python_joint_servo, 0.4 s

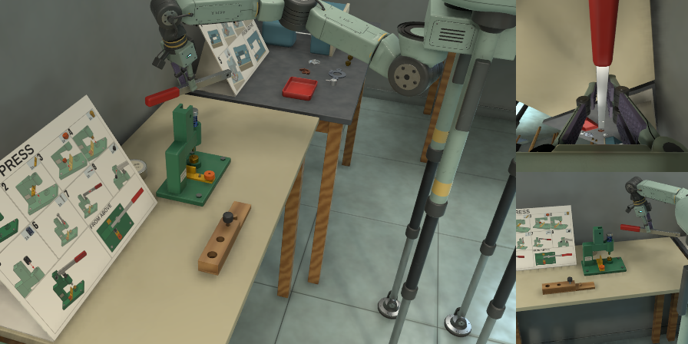R joints 21 106 -98 61 -84 107 -24, 841 33 134, -9 -33 -94, 89 -46 8, 16. Torso joints 620. Base. Camera 299 1324 788, 20 -80 -57, -96 -27 4
arm.servo_j([0.359, 1.843, -1.708, 1.068, -1.475, 1.867, -0.421])
arm.gripper.move(0.016)
torso.move(0.620)
base.move(0.000, 0.000, 0.000)

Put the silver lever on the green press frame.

arm.servo_j([0.355, 1.881, -1.742, 1.026, -1.341, 1.913, -0.158])
arm.gripper.move(0.000)
torso.move(0.621)
